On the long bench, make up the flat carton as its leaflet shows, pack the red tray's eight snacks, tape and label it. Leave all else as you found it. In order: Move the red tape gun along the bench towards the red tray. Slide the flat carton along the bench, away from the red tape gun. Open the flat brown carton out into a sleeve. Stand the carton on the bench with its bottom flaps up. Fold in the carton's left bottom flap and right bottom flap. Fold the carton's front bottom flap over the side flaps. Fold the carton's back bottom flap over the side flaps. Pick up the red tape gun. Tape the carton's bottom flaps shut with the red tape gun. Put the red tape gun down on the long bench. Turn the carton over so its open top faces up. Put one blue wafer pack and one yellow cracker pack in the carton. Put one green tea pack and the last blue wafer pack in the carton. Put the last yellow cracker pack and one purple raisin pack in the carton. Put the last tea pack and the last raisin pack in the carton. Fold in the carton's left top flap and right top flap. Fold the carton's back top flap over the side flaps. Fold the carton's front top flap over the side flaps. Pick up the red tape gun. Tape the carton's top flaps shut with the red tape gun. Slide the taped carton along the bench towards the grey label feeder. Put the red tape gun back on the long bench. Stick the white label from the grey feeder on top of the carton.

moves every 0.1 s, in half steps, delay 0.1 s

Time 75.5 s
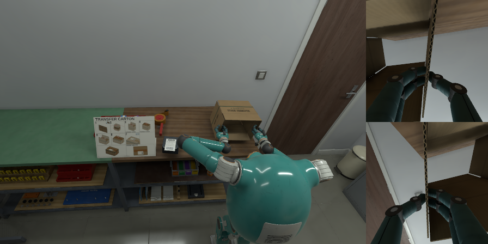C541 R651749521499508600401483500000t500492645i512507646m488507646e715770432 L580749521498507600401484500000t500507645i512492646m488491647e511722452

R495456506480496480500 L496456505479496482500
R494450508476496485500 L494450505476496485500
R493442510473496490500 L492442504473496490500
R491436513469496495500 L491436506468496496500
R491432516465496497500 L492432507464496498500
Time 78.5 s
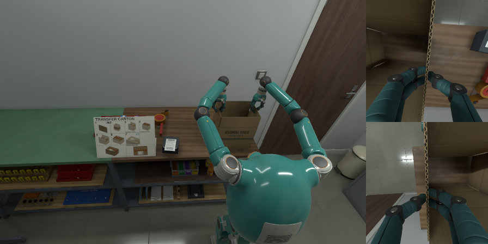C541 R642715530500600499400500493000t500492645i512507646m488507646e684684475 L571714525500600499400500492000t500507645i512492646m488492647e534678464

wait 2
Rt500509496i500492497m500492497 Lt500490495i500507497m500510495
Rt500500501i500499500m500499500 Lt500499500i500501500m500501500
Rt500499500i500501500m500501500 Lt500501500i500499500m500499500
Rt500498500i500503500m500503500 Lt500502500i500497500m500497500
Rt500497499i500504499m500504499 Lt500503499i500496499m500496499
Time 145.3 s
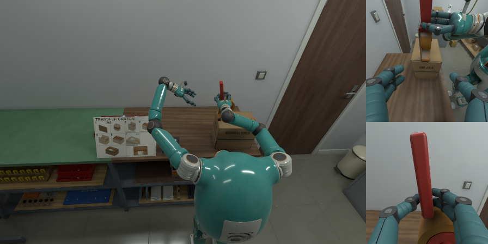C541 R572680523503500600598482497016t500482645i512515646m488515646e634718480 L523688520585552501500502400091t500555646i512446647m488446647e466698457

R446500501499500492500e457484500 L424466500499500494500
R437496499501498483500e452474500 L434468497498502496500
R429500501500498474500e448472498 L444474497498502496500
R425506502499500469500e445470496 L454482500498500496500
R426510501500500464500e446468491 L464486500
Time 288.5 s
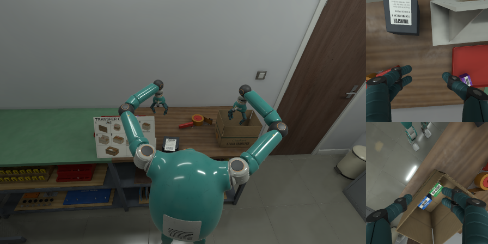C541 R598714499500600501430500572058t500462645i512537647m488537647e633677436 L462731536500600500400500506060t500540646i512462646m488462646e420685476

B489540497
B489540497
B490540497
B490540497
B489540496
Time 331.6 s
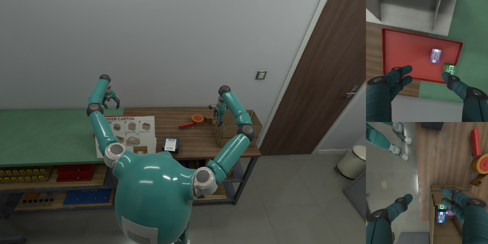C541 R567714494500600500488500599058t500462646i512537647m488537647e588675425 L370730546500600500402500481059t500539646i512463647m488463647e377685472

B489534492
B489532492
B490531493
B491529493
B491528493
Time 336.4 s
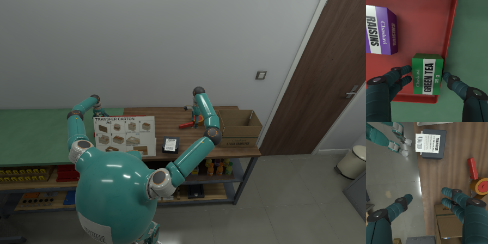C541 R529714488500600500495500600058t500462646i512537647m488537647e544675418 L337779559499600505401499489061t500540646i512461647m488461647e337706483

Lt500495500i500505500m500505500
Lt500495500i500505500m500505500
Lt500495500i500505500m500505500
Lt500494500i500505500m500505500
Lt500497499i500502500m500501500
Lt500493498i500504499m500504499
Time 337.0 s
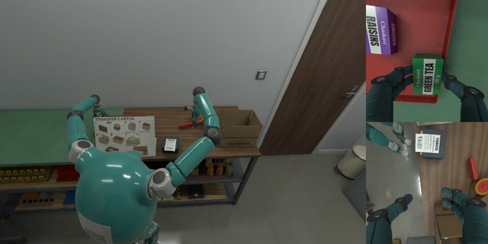C541 R529714488500600500495500600058t500462646i512537647m488537647e544675418 L337779559499600505401499489049t500533646i512468647m488468647e337706483

Lt500489497i500508498m500508498
Lt500488497i500509498m500509498
R503502497 L500494500i500510498m500509498
R520508484500498500500 L500470500
R540516470500496500500 L500442500
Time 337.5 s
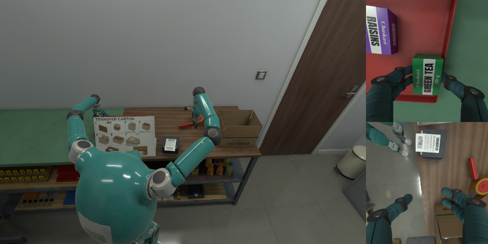C541 R530715488500600500494500600058t500462646i512537647m488537647e544675417 L337778559499600505401499489047t500532645i512468647m488468646e337706483

R557524456500494500500 L502416498
R568532446500492500500 L507398497500504500500
R578536438500492500500 L513384495500508500500
R585538433500492500500e542514423 L521380490498512500500
R585538433500492500500e536510424 L532382487498516500500
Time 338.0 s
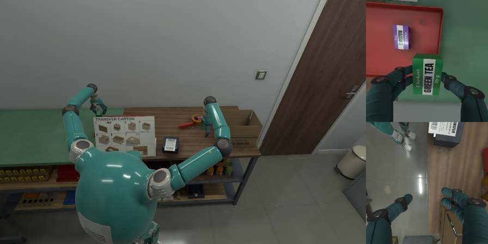C541 R548723474500600500488500599058t500462646i512537647m488537647e555679403 L339751558499600505400499493047t500532645i512468647m488468646e334695481

R580536436500492500500e529512429 L546388480498518500500e506446493
R572534443500492500500e522512437 L569410468496516499500
R565526449500492500500 L589426461498514500500
R557526456500494500500 L601450453498514502500
R550520462500496498500 L608460451498512500500
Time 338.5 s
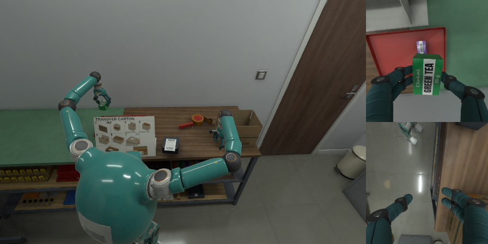C541 R568732457500600500480500598058t500462646i512537647m488537647e563682385 L357725550499600504400499508047t500532645i512468647m488468646e334683478

R540518468500496498500 L610468449498512500500e514482501
R530514476500496500500 L612470450498512500500e525480508
R517506487 L612468450496510499500e534480512
L612470450496510499500e542484516
R500500500 L612468451498512498500e547484517
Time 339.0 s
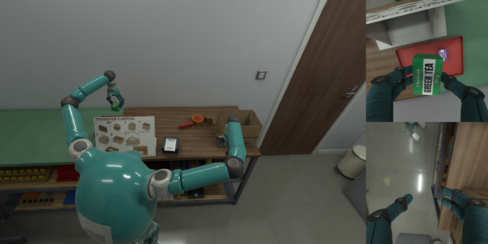C541 R577736451500600500477500597058t500462646i512537647m488537647e564683377 L388716535499600502402499519047t500532645i512468647m488468646e340677480

L612466450498512498500e556480517
L608470449498512500500
L605470452498512500500
L598472457498510500500
L587474460498508500500
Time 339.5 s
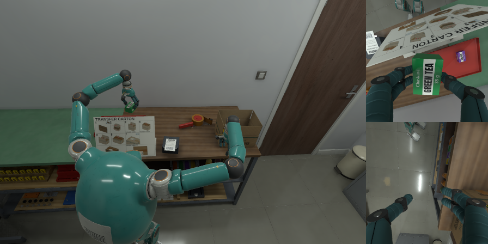C541 R577735451500600500477500597058t500462646i512537647m488537647e564683377 L418707522500600501405500530047t500532645i512468647m488468646e355673484

L575478466498508500500e557476501
L564482471498508500500e549466493
L552484477e539474492
L541486481500504498500
L521494490
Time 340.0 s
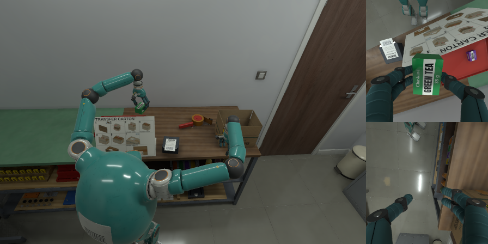C541 R577735451500600500477500597058t500462646i512537647m488537647e564683377 L437702513500600500407500536047t500532645i512468647m488468646e371666484

L507498497
hold
hold
hold
B500501506
B499502517
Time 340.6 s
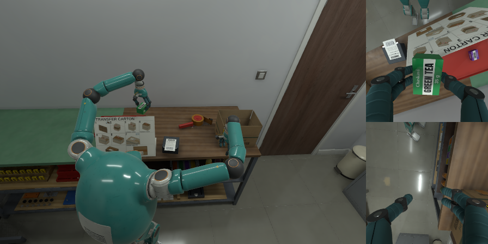C541 R576735451500600500477500597058t500462646i512537647m488537647e564683377 L438702512500600500407500537047t500532645i512468647m488468646e373666484

B499503529
B499504541
B498505550
B497506559
L498500499 B497506566
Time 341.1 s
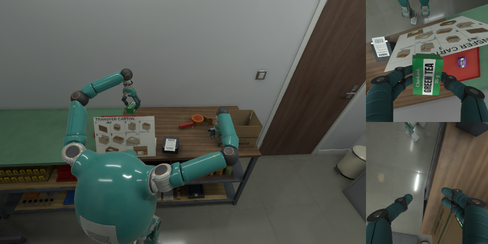C541 R563736472500600500463500593058t500462646i512537647m488537647e562683394 L417702513500600500403500523047t500532645i512468647m488468646e359666477

B497507572
B497507574
B497507575
B497507575
B497507572
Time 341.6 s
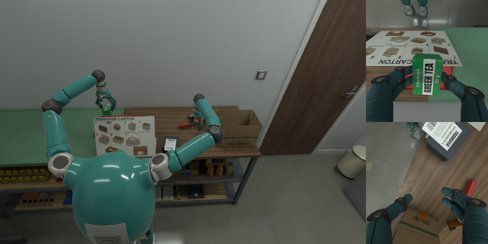C541 R529735505500600500439500579058t500462646i512537647m488537647e550683430 L377702504501600500400501495047t500532645i512468647m488468646e332666454

B497507568
B498506561
B498505553
B498504543
B499503533
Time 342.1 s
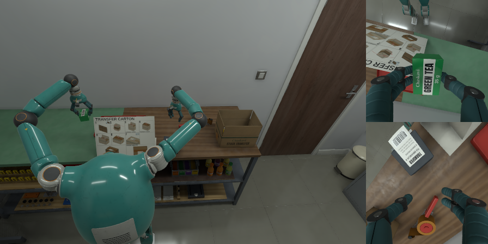C541 R493735525500600500422500562058t500462646i512537647m488537647e531683458 L347702488501600500404501471047t500532645i512468647m488468646e314666427

B500502522
B500501510
L501500502498500501500 B500501506
B501501514
B503502527
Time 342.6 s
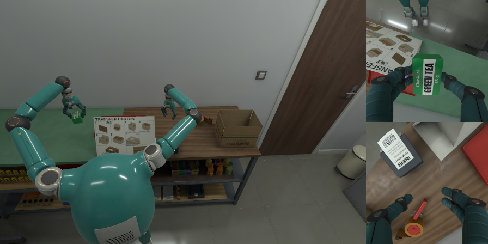C541 R483735530500600500418500557058t500462646i512537647m488537647e524683466 L340702483500600500406500465047t500532645i512468647m488468646e310666419

B505502540
B506503550
B506504559
B507505566
B507505572
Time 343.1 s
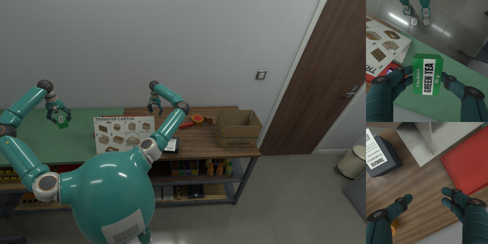C541 R452736541500600500409500541058t500462646i512537647m488537647e506683484 L320702469500600500414500449047t500532645i512468647m488468646e303666403

B508505574
B508505576
B508505573
B507504571
B506504565
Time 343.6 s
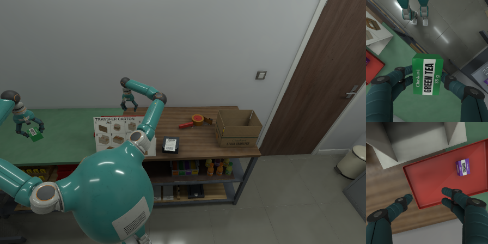C541 R401735547500600500401500514058t500462646i512537647m488537647e469683507 L294702440500600500432500427047t500532645i512468647m488468646e297666372

B506504558
B506503550
B504502539
B503502527
B502501515
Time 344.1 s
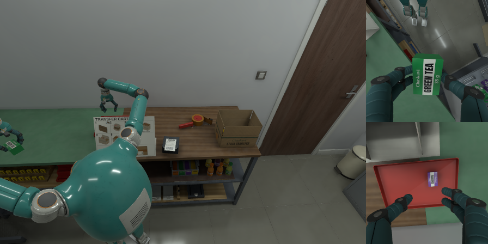C541 R367736543500600500400500495058t500462646i512537647m488537647e439683517 L282702417500600500448500415047t500532645i512468647m488468646e299666349

hold
hold
hold
hold
hold
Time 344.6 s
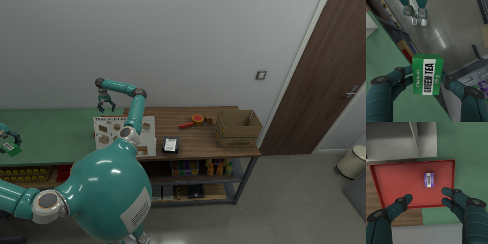C541 R364735542500600500400500493058t500462646i512537647m488537647e435683518 L282702415500600500449500414047t500532645i512468647m488468646e299666346

R498522500
R498546502
R498564504
R498570504
R496570502
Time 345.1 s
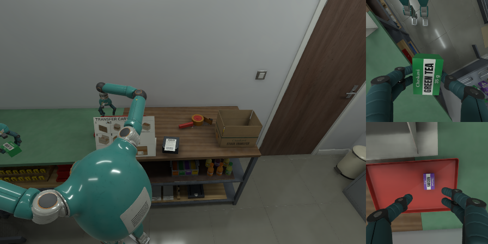C541 R364746542500600500400500493058t500462646i512537647m488537647e435686519 L282702415500600500449500414047t500532645i512468647m488468646e299666346

R496568502
R496562502
R498552502
R498544502
R498536500
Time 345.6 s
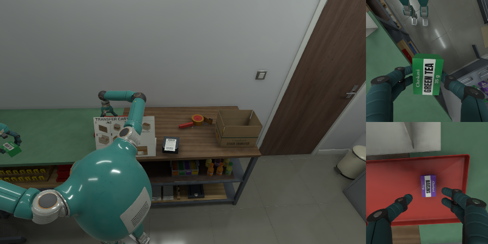C541 R363763543500600500400500493058t500462646i512537647m488537647e433693520 L282702415500600500449500414047t500532645i512468647m488468646e299666346

R500520500
hold
hold
hold
hold
R496516502e492500499
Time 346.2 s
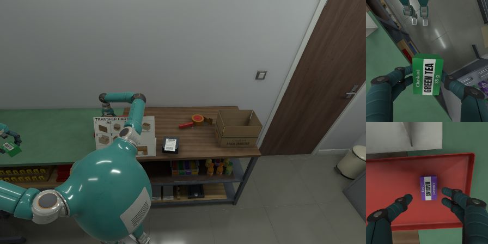C541 R363767543500600500400500493058t500462646i512537647m488537647e433694520 L282702415500600500449500414047t500532645i512468647m488468646e299666346

R492536503500502500500
R492548501
R498554500
R500546500
R500540500
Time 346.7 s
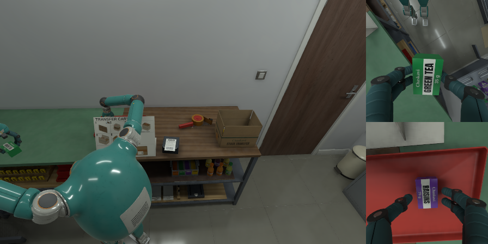C541 R362778543500600500400500494058t500462646i512537647m488537647e430698520 L281702415500600500449500414047t500532645i512468647m488468646e299666346

R500532500
R500522500
R500512500
hold
hold
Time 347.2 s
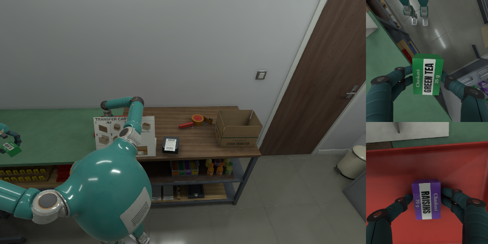C541 R361784543500600500400500493058t500462646i512537647m488537647e428702520 L282702415500600500449500414047t500532645i512468647m488468646e299666346

hold
Rt500505500i500495500m500495500
hold
Rt500506500i500495500m500495500
Rt500506500i500495500m500495500
Rt500506500i500495500m500495500
Rt500506500i500495500m500495500
